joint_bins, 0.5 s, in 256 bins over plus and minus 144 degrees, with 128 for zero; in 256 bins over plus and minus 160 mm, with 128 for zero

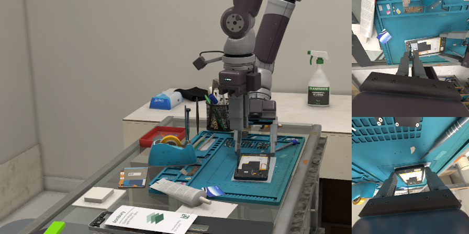R joints -20 43 58 60 76 37 -148, 401 75 27, -8 59 -80, -99 -15 0, 74. L joints 3 24 36 99 0 21 164, 409 206 131, -1 0 -100, -23 -97 0, 14. Torso joints 925. Base. Camera 121 1414 486, 33 -91 -26, -94 -33 -3

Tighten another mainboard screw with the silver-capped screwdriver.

128 128 128 128 128 128 128 184 128 128 128 128 128 128 128 0 128 128 128 128
